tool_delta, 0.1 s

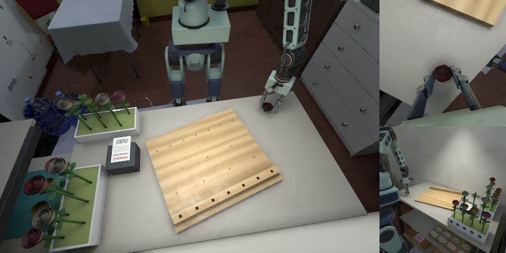R 354 705 551, 0 100 0, -85 0 53, 47. Base. Camera 1524, -4 85 53, 100 5 0

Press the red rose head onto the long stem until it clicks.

R501500497500500500496 B500500500
